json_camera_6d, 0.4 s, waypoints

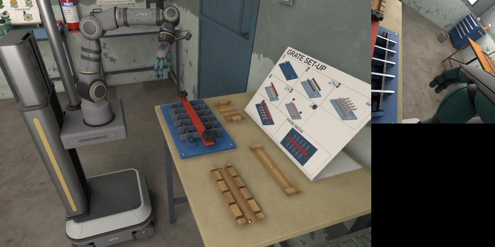R -84 -203 959, 2 82 57, -42 52 -74, 62, tips 13 2 104, 20 76 105, 5 77 105. Base. Camera 1408, -1 -82 -57
{"arm": {"position": [-0.084, -0.203, 0.959], "rotation": [0.909, 0.224, -0.351, -0.416, 0.522, -0.745], "gripper": 0.062, "thumb": [0.013, 0.002, 0.104], "index": [0.020, 0.076, 0.105], "middle": [0.005, 0.077, 0.105]}, "base": [0.000, 0.000, 0.000]}

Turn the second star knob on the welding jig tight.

{"arm": {"position": [-0.117, -0.213, 0.940], "rotation": [0.908, 0.231, -0.349, -0.418, 0.517, -0.747], "gripper": 0.062, "thumb": [0.013, 0.001, 0.105], "index": [0.020, 0.077, 0.105], "middle": [0.005, 0.077, 0.105]}, "base": [0.000, 0.000, 0.000]}
